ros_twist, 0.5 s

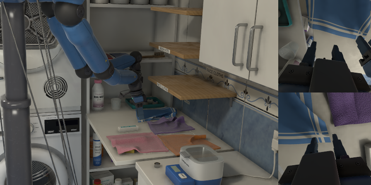R 534 155 33, 21 -3 -98, -16 -99 0, 42. L 551 311 107, 0 -1 -100, -21 -98 1, 44. Base. Camera -193 -1688 677, 35 90 -25, 94 -35 3

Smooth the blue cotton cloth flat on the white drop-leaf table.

right_twist: {linear: {x: 0.007, y: -0.002, z: -0.021}, angular: {x: 0.00, y: 0.00, z: 0.06}}
right_gripper: {position: 0.042}
left_twist: {linear: {x: 0.000, y: 0.000, z: 0.000}, angular: {x: 0.00, y: 0.00, z: 0.00}}
left_gripper: {position: 0.044}
cmd_vel: {linear: {x: 0.000, y: 0.000}, angular: {z: 0.000}}
